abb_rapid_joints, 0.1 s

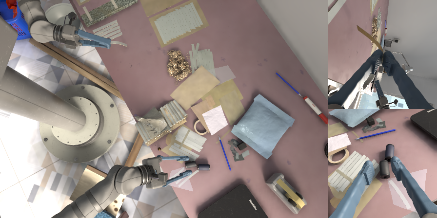R joints 48 38 -75 89 18 -37 -112, 694 -127 797, 79 33 -52, 39 -92 0, 34. L joints -43 47 -35 131 -70 -68 36, 302 266 826, 98 7 -16, 16 1 99, 1. Camera 615 -126 1750, -4 19 -98, 98 21 0
T_ROB_R: MoveAbsJ [47.5,37.7,-74.7,89.1,18.2,-36.8,-111.7], vmax, fine, tool0;
T_ROB_R: g_MoveTo 34.1;
T_ROB_L: MoveAbsJ [-42.7,46.9,-35.0,130.6,-69.6,-67.8,35.6], vmax, fine, tool0;
T_ROB_L: g_MoveTo 1.0;

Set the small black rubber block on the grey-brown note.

T_ROB_R: MoveAbsJ [40.0,35.5,-68.2,85.7,2.9,-30.0,-108.3], vmax, fine, tool0;
T_ROB_R: g_MoveTo 34.6;
T_ROB_L: MoveAbsJ [-43.4,50.4,-31.7,130.4,-65.2,-65.6,36.2], vmax, fine, tool0;
T_ROB_L: g_MoveTo 0.1;
